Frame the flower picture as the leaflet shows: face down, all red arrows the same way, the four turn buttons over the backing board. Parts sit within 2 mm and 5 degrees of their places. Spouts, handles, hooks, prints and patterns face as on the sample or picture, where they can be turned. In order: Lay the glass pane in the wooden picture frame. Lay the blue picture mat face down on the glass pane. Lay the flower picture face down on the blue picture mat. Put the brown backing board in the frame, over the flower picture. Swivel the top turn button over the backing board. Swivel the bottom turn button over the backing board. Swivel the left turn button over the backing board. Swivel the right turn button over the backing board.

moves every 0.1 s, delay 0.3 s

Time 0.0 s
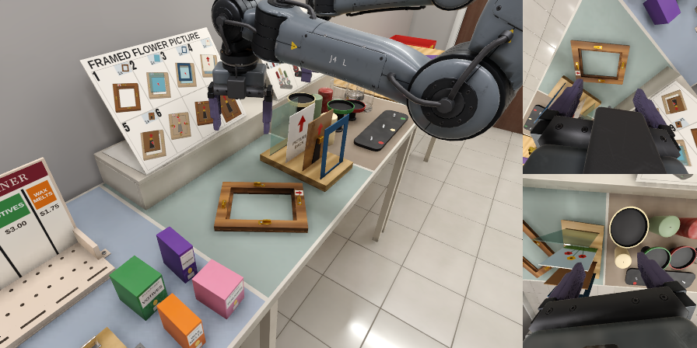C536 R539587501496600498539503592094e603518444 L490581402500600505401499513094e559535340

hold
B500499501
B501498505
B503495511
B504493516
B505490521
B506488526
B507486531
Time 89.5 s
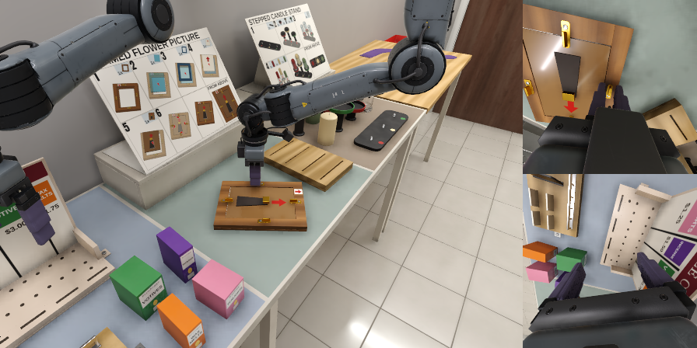C536 R402597342502600497402503520094e445529416 L496640434500600500503500600018e576549409

hold
L500500500
hold
hold
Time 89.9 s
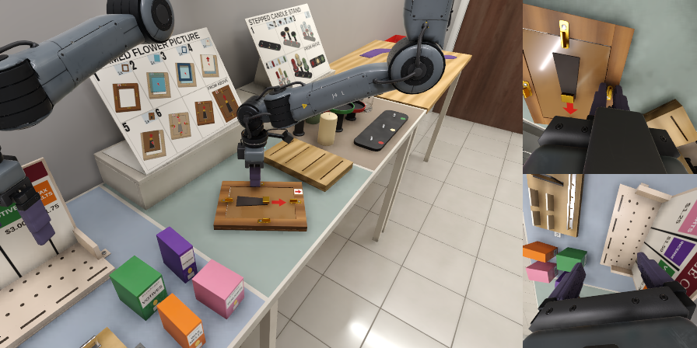C536 R402597342502600497402503520094e445529416 L496641434500600500503500600008e575549410

L500501500
L500503500
L500504500
L500506500500499500500
L500506499500494500500
L500506498500488500500
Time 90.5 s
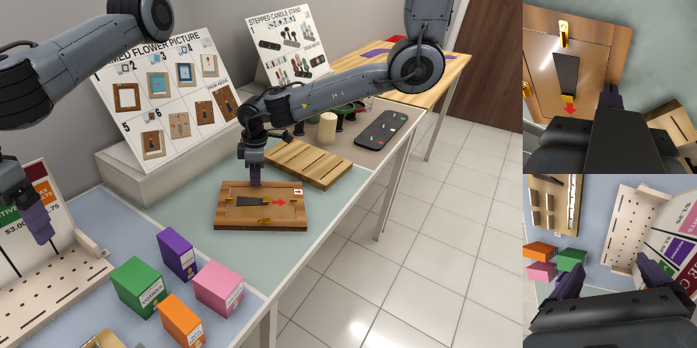C536 R402597342502600496402503520094e445529416 L496641434500600500503500600002e575549410

L501506496500478500500
L501506495500469500500
L502506495500464500500e505501511
L503506495500462500500e505500513
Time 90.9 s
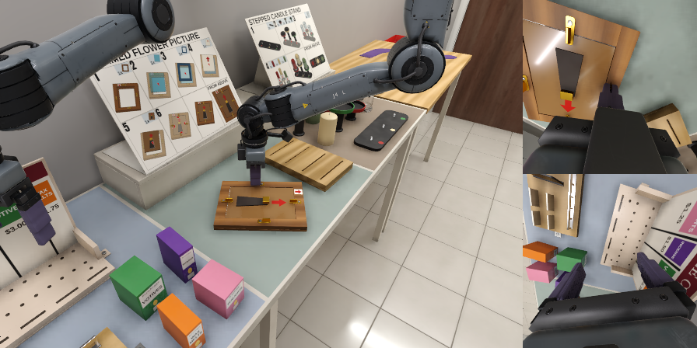C536 R402597342502600496402503520094e445529416 L496641433500600500490500600002e576549411

L504506495500461500500
L504506495499461500500
L505506496500461500500
L506506497500461500500
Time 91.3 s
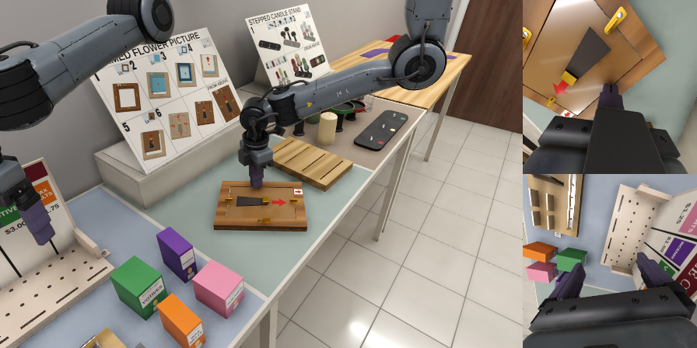C536 R402597342502600496402503520094e445529416 L497641431500600501441500581002e578549416

L506506498500463500500
L506506498500466500500
L505506499500473500500
L503506499500482500500
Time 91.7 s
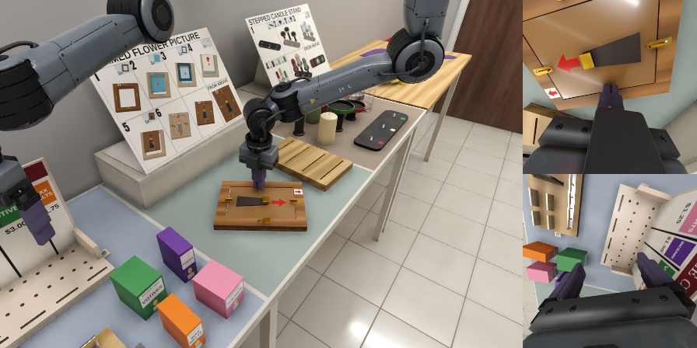C536 R402597342502600496402503520094e445529416 L499641429500600500407500536002e580549424

L502505500500491500500
L501503500
L501502500
L501500500
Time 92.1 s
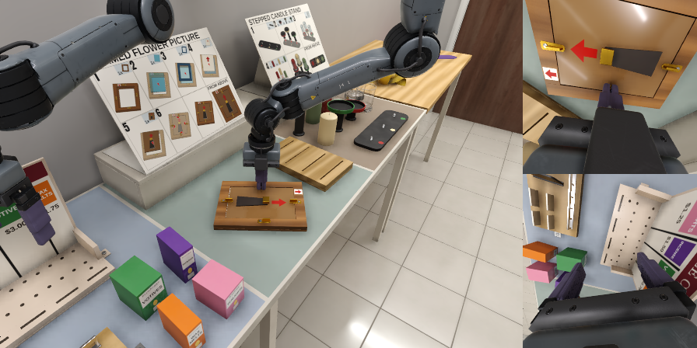C536 R402597342502600496402503520094e445529416 L501641429500600500400500503002e581548431

hold
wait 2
L500500500500499500516
hold
hold
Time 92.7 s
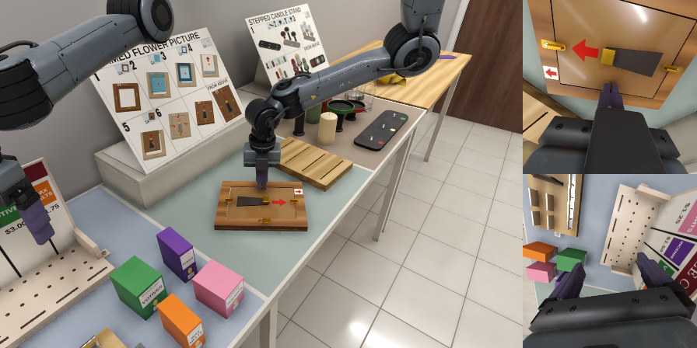C536 R402597342502600497402503520094e445529416 L501641429500600500400500502002e581547431

hold
hold
hold
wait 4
L500498500
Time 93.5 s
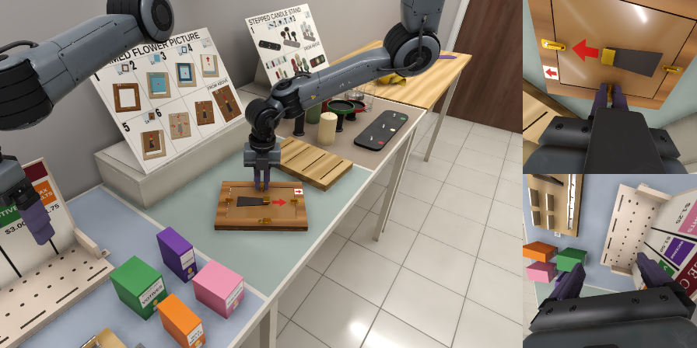C536 R402597342502600497402503520094e445529416 L501641429500600500400500501018e581547431

L500495500
L500491497500503500500
L501489493500509499500
L502490488500516500500
L502493482500523500500
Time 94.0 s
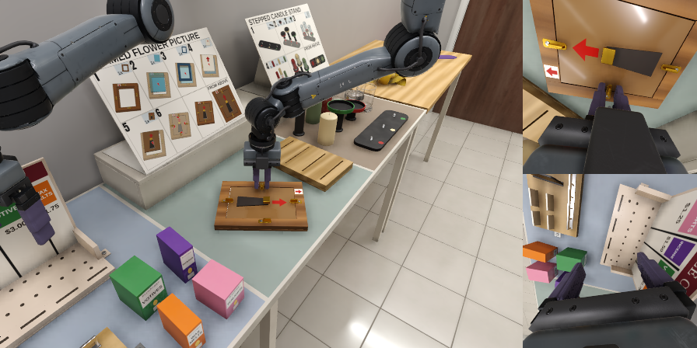C536 R402597342502600497402503520094e445529416 L501640429499600500400499501018e582547431

L503495479500528500500
L502497477500530500500
L503499478500531500500
L502499478500531500500
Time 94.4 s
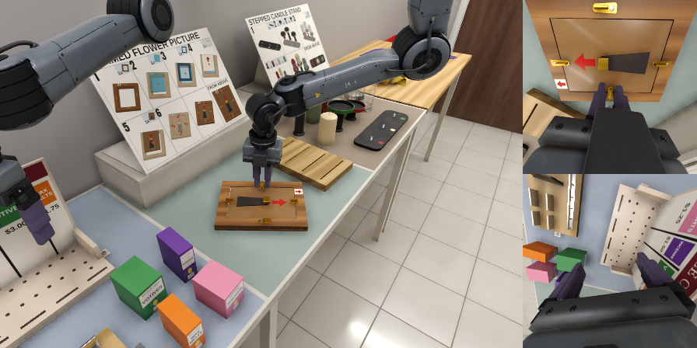C536 R402597342502600497402503520094e445529416 L502636424500600500403500524018e585548426

L503499477500531500500
L503500477500530500500
L503501478500530500500
L503501478500531500500
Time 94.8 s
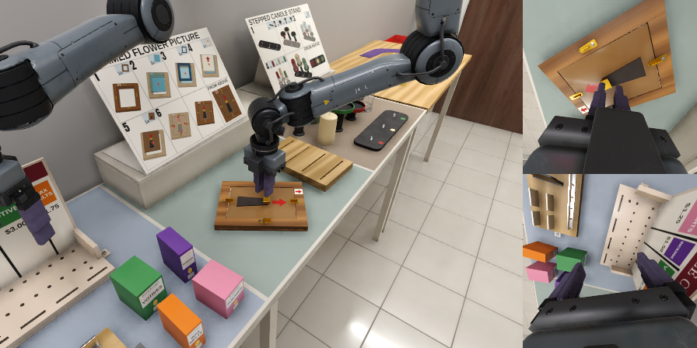C536 R402597342502600496402503520094e445529416 L502635415500600500421500561018e587548419

L503502478500530500500
L502502479500528500500
L502502483500524500500e497500484
L501501488500517500500
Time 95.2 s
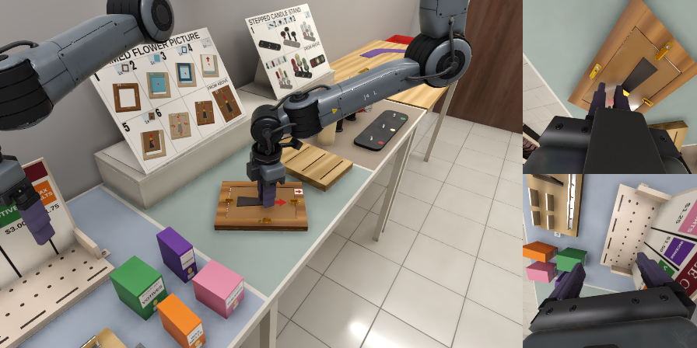C536 R402597342502600496402503520094e445529416 L504635404500600500464500593018e588548414

L501501493500509500500
hold
hold
L500500500500500500500
